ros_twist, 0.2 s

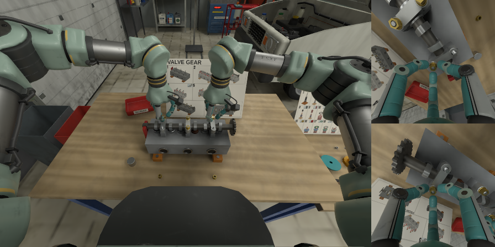R 505 -111 1016, 0 0 -100, 4 100 0, 21, tips 0 -18 147, 16 9 146, -16 9 147. L 509 90 1016, 0 0 -100, -99 12 0, 21, tips 0 19 147, 16 -9 147, -16 -9 147. Base. Head 0 48. Camera 106 0 1417, 67 0 -75, 0 -100 0

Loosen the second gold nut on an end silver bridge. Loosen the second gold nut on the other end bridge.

right_twist: {linear: {x: 0.002, y: -0.001, z: -0.001}, angular: {x: 0.00, y: 0.01, z: -0.04}}
right_gripper: {position: 0.021}
right_thumb: {thumb_x: 0.000, thumb_y: 0.000, thumb_z: 0.000}
right_index: {index_x: 0.000, index_y: 0.000, index_z: 0.000}
right_middle: {middle_x: 0.000, middle_y: 0.000, middle_z: 0.000}
left_twist: {linear: {x: 0.000, y: -0.002, z: 0.004}, angular: {x: 0.00, y: -0.01, z: -0.04}}
left_gripper: {position: 0.021}
left_thumb: {thumb_x: 0.000, thumb_y: 0.000, thumb_z: 0.000}
left_index: {index_x: 0.000, index_y: 0.000, index_z: 0.000}
left_middle: {middle_x: 0.000, middle_y: 0.000, middle_z: 0.000}
cmd_vel: {linear: {x: 0.000, y: 0.000}, angular: {z: 0.00}}
head: {pan: 0.00, tilt: 0.00}
